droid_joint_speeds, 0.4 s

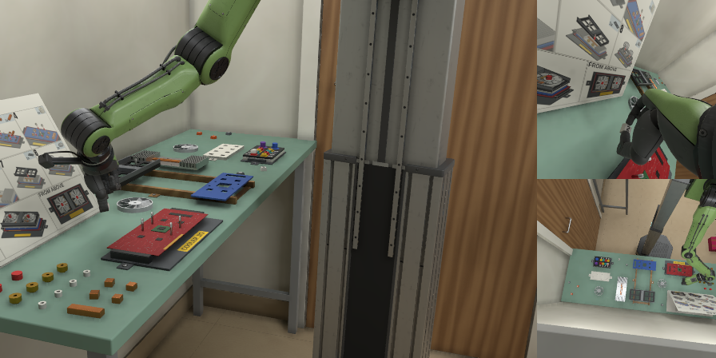R joints 5 28 61 -102 122, 266 -469 61, -20 8 -98, -72 -69 9, 5, tips 18 32 107, 18 60 108, 7 44 64, -10 42 56. Torso joints 923. Base. Camera 1074 340 454, -85 -45 -28, -48 88 3

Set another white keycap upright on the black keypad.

[-0.03, 0.03, 0.16, -0.18, -0.05, 1.00, 0.000, 0.000, 0.000, 0.000, 0.000, 0.000, 0.000, 0.003, -0.001, 0.000, 0.005, -0.003, 0.000, 0.000, 0.000, 0.000]
